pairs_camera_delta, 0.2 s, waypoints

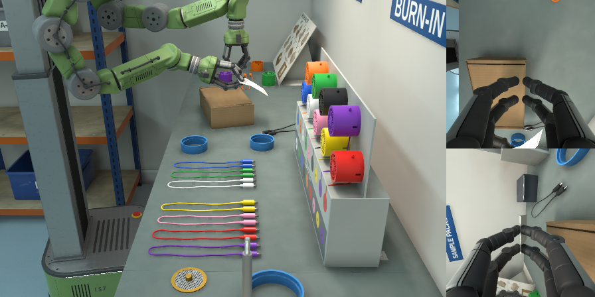R 59 -239 1528, 95 29 9, -30 87 38, 0, tips 19 -5 146, 18 6 146, -18 5 145, -18 -6 146. L 51 -311 1693, 2 91 42, 98 -10 17, 4, tips 18 10 146, 18 -10 146, -18 -11 146, -18 11 147. Base. Camera 608, -2 -90 -43

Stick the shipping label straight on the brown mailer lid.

R: position x=-42 y=-12 z=+28 rotation rx=+0.3 ry=-1.6 rz=-1.4 thumb thumb_x=+0 thumb_y=+10 thumb_z=-5 index index_x=+0 index_y=-15 index_z=-7 middle middle_x=+0 middle_y=-13 middle_z=-6 ring ring_x=+0 ring_y=+16 ring_z=-8 | L: position x=+0 y=+0 z=+0 grip=-1 thumb thumb_x=+0 thumb_y=+1 thumb_z=+0 index index_x=+0 index_y=+0 index_z=+0 middle middle_x=+0 middle_y=+0 middle_z=+0 ring ring_x=+0 ring_y=+0 ring_z=+0
